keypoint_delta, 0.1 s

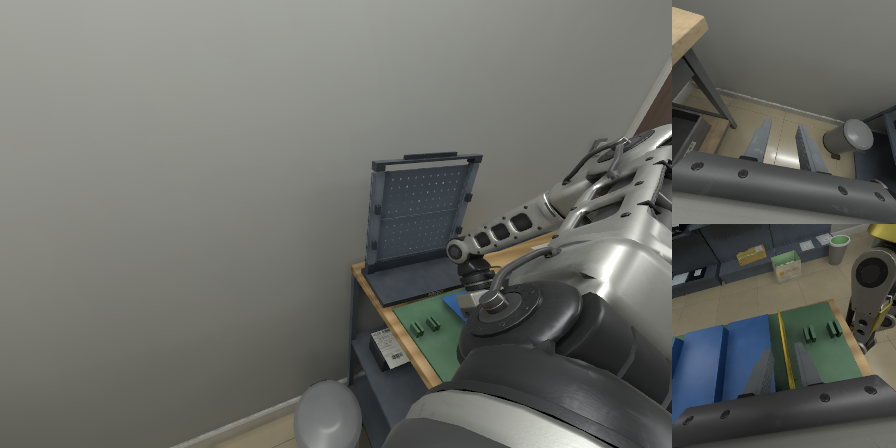R 345 428 276, 24 66 -72, -95 -1 -32, 30. L -525 395 -147, -29 67 69, 92 0 39, 35. Base. Head -48 28. Camera 520, 0 47 88, 100 0 0

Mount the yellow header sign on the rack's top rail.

R504521491500500500500500500 L500500500 B500500500
